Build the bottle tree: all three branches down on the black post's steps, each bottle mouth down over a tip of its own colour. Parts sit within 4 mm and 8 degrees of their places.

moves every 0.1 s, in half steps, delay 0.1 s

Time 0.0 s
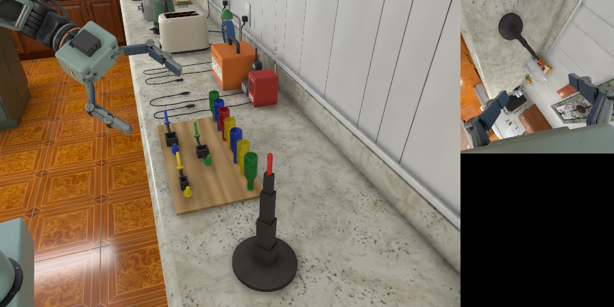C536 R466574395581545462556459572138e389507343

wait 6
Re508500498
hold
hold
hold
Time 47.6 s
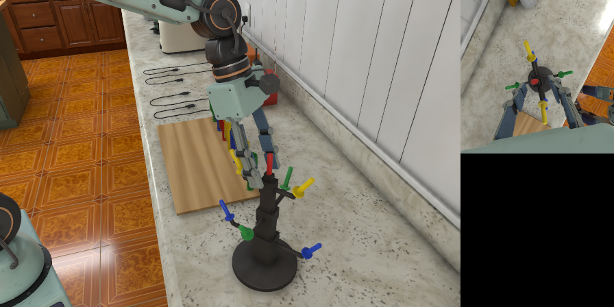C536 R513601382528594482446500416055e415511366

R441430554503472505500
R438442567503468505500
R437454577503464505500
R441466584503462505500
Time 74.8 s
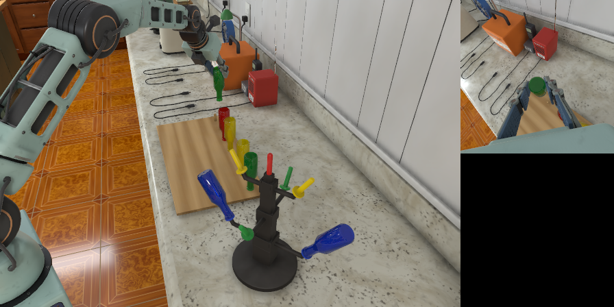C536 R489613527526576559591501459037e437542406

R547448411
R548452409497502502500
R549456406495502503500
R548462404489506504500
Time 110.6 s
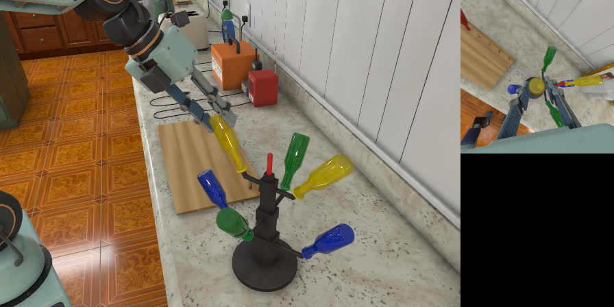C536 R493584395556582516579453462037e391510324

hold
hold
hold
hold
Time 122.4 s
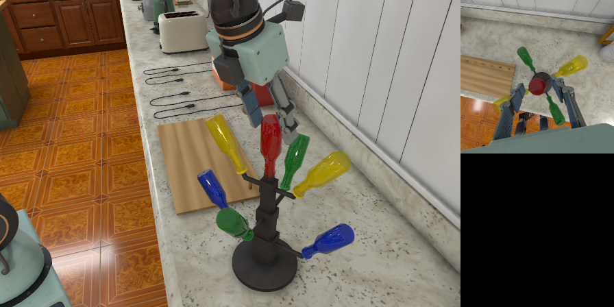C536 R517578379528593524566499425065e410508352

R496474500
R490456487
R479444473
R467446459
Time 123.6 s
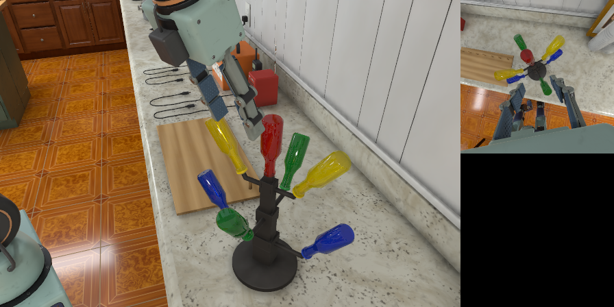C536 R501563360528593524566499425065e394509331

R501502502
hold
hold
hold
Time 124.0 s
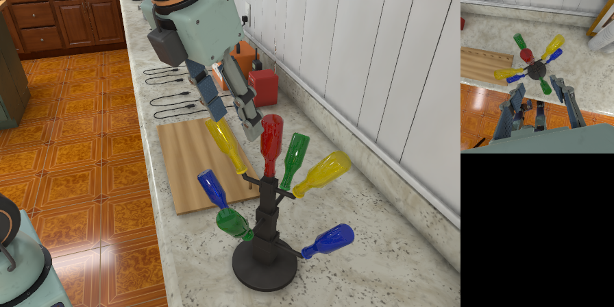C536 R500563360528593524566499425065e394509331

hold
hold
hold
hold
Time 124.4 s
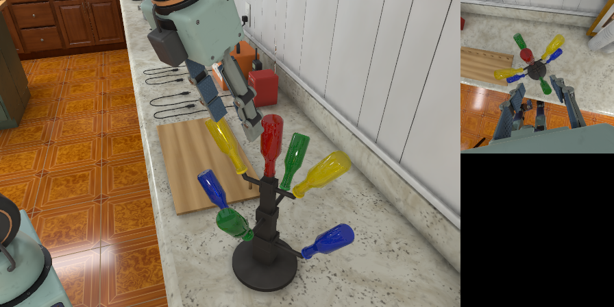C536 R500563360528593524566499425065e394509331

hold
hold
hold
hold
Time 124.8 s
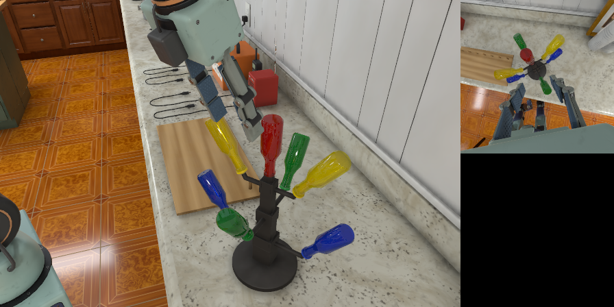C536 R500563360528593524566499425065e394509331

done
